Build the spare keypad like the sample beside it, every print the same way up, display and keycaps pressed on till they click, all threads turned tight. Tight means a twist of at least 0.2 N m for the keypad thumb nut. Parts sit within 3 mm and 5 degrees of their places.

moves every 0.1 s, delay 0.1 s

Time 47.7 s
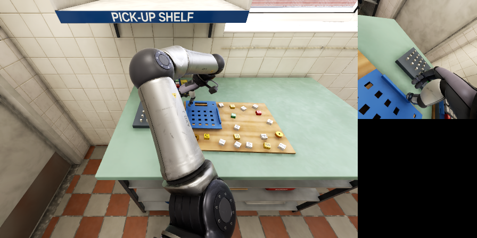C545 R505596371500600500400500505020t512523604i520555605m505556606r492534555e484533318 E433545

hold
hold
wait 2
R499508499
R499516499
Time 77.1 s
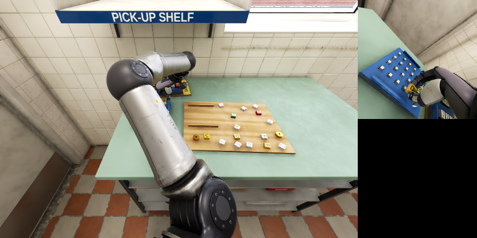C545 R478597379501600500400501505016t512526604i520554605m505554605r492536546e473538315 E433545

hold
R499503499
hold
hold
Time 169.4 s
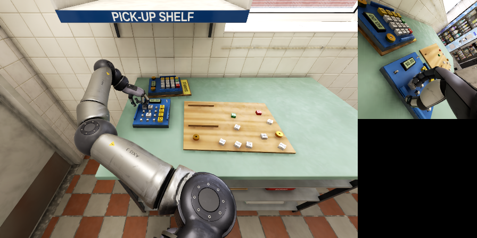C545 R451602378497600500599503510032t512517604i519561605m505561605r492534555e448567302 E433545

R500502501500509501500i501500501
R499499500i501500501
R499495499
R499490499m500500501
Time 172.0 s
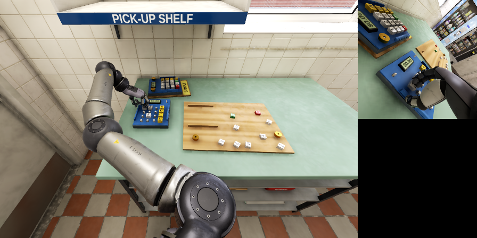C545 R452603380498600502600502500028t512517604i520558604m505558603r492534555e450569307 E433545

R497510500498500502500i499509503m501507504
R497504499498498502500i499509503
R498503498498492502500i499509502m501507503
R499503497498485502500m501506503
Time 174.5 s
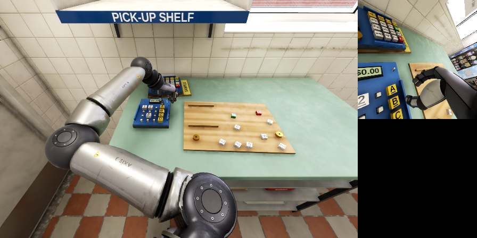C545 R492595374496600499583504556031t512517604i520561605m506562606r492534555e446557291 E433545

R594499491500475498500e534447525
R593499488501475498500e546438527
R591500482501475498500e559433524
R589500476501476498500e572430519
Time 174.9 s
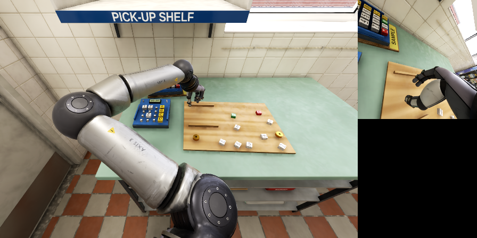C545 R520594372497600499565503576031t512517604i520561605m506562606r492534555e458539299 E433545

R587501469501476498500e584433512
R585501463500476498500e592439505
R583502456500475498500e592452501
R581503451500475499500e582473509
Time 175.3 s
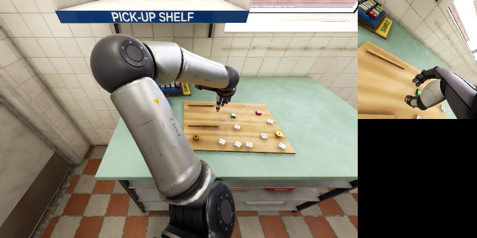C545 R544594364498600499547501588031t512517604i520561605m506562606r492534555e477523302 E433545

R579503449500475499500e571494521
R577503449501475499500e564512534
R570505452501476498500e560524539
R561508456501479498500e556531539
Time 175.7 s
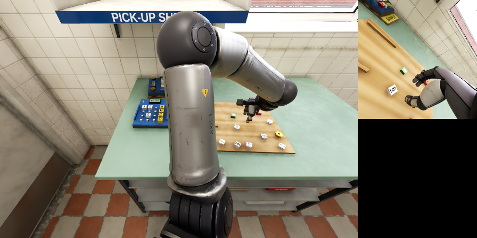C545 R571595347498600500519501598031t512517604i520561605m506562606r492534555e505519310 E433545

R543513466501485498500e543532534
R526516477500490499500e529529527
R511513488500495499500e515521518
R504508494
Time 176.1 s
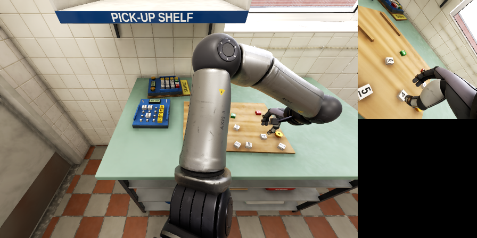C545 R582599339499600500506500600031t512517604i520561605m506562606r492534555e515526318 E433545

hold
hold
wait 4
R498499500
hold
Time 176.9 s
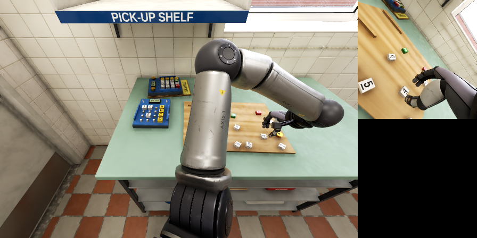C545 R583600338500600500505500600031t512517604i520561605m506562606r492534555e517529321 E433545

R497500500
R498500500
hold
hold
R499507500e501508507
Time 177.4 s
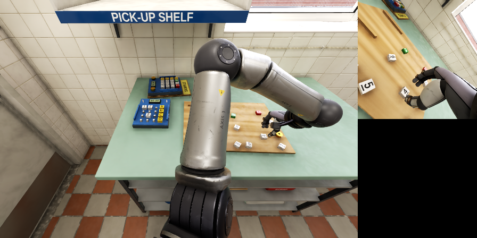C545 R583601338500600500505500600031t512517604i520561605m506562606r492534555e516529320 E433545

R499516500500501500500e502515512
R499522500e502522517
R499522499e502523517
R499516499e502518513
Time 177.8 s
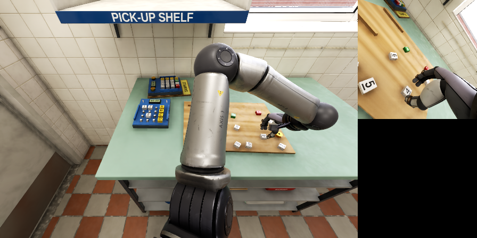C545 R583604339500600500506500600031t512517604i520561605m506562606r492534555e517532323 E433545

hold
hold
hold
hold
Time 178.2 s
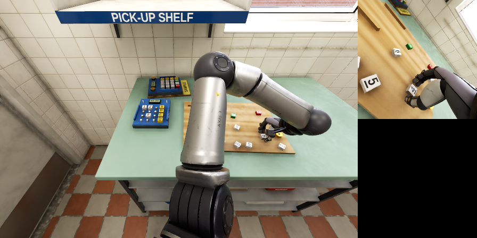C545 R583609339500600500506500600031t512517604i520561605m506562606r492534555e517537326 E433545

Rt500503501i500495500m500495500
Rt500509501m500494500
Rt500505500i500494500m500494500
Rt500506500i500495500m500495500
Rt501505499m499497499
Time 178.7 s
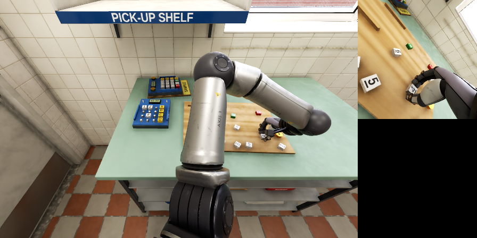C545 R583609339500600500506500600020t512523605i520556606m506556606r492534555e517537326 E433545

Rt501509498i500496499m499496498r500500498
R499498499t501512496i499495498m499494497
R499489499i499494498r500500497e495503502
R497478501500502500500t501512497i499493498m500494498e489500501
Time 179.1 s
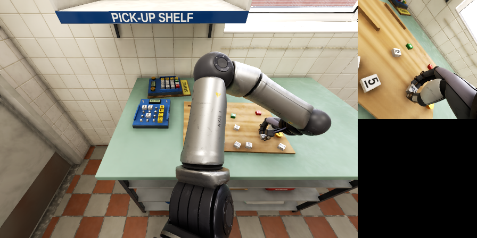C545 R583609339500600500506500600016t513525605i520554605m505554605r492534554e517537326 E433545

R487465506500508500500r500500498e470493498
R473458515500515500500r500500498e449488493
R452463526500522500500e423490488
R433473537500526500500r500500498e404500482
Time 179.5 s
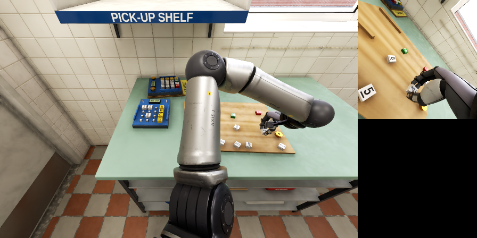C545 R580600340500600500513500599015t513525605i520553605m505553605r492534551e510535326 E433545

R420486544500528500500e394514476
R414495548500528500500t500512496r500500498e395528471
R412500549500528500500e403540466
R412501548500528500500e415549463
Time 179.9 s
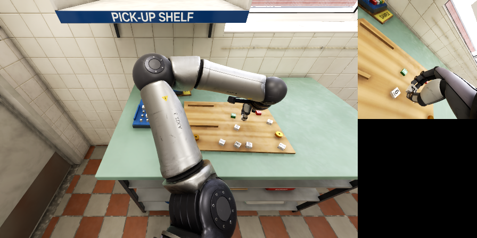C545 R559593353500600500540500592015t512525605i520553605m505553605r492534549e480537319 E433545

R411501545501528500500r499501499e429555462
R410501540501528500500e442558463
R410501533501528500500e454557465
R410501526501529500500e466552469
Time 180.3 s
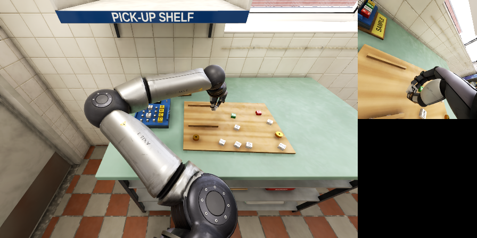C545 R532593367500600499565500576015t512525604i520553605m505553605r491535548e456553308 E433545

R410501518501529500500r500501499e475544472
R410500512501530501500e483538478
R410499505501530501500e489529484
R410499500501531500500
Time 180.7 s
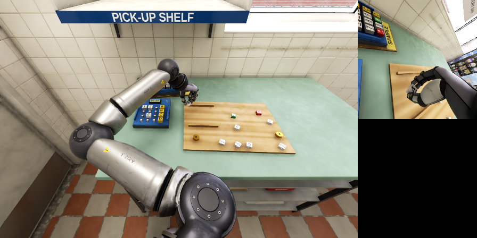C545 R504594374500600499584500554015t512525604i520553605m505553605r491536547e446568298 E433545

R411500497501531500500
R412501495501531500500e501503503
R420504494501529500500
R431509494500526500500e507492513
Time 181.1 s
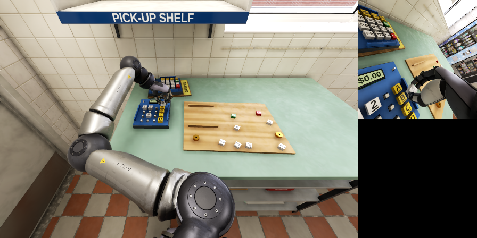C545 R476595374500600500597500525015t512525604i520553605m505553605r491536547e445573295 E433545

R452514494500519500500e505491508
R470517494e502495503
R486513496501506501500e500499498
R494508497
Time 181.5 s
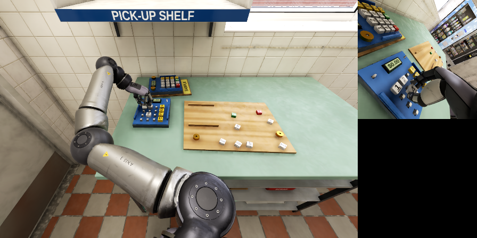C545 R458597372501600500600499502015t512525604i520553605m505553605r491536547e446570298 E433545

hold
R500501499500500501500
hold
hold
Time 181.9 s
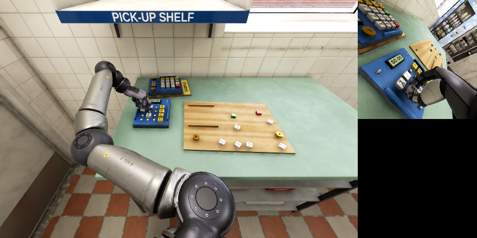C545 R456601372501600500600499499015t512525604i520553605m505553605r491536547e446571298 E433545

hold
Rt502512496r500501500
R501498499
R502498498
hold
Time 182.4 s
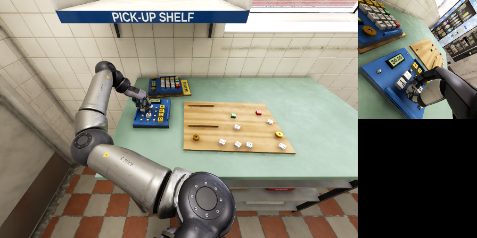C545 R456601372500600500600500500015t512525604i520553605m505553605r491536547e446571298 E433545

hold
hold
hold
R500501499500501500500
R500503499500502500500e501496501
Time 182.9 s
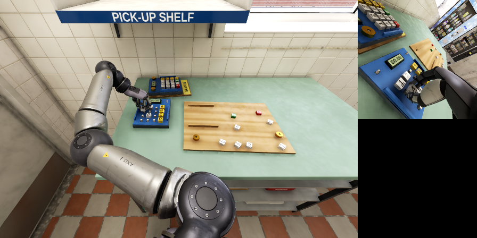C545 R457600372500600500600500500015t512525604i520553605m505553605r491537547e446571297 E433545

R500505500e501496501
R500506500e501495499
R500506499
R500506499
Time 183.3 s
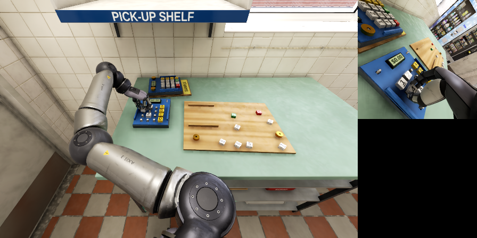C545 R457602372500600500600500498015t512525604i520553605m505553605r491537547e446570298 E433545

R500504499
hold
hold
hold
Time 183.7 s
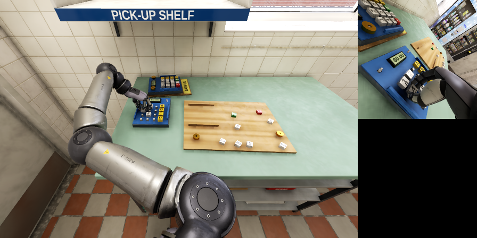C545 R457602372500600500600500498015t512525604i520553605m505553605r491537547e446569297 E433545

hold
Rt501506499i499497499m500497499
R500500498t500499500i500499500m500499500
Rt500499500i500502500m500502500
R500499499t500498500i500503500m500503500
R500498499t500497500i500504500m500504500
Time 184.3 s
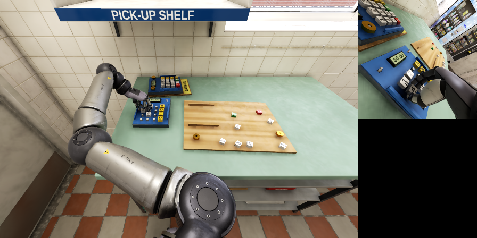C545 R457603372500600500600500498019t512523604i520555605m505555605r491537547e446569297 E433545

R501496499t500495500i500506500m500506500r500499502
R501494499r500498505
R501491499r500498505
R500488499r500498505
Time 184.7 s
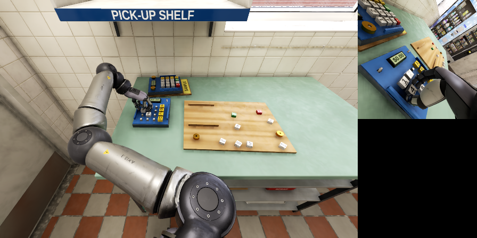C545 R457602372500600500600500498028t512519604i520560605m505560605r491535549e446569297 E433545

R500487499r500499504
R501489499
hold
Rr500500501
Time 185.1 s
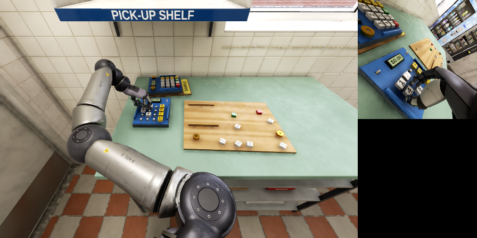C545 R457599372500600500600500498030t512518604i520561605m505561605r491534555e446567298 E433545

hold
hold
R490500498500499502500
R482502498500498504500
R482505498
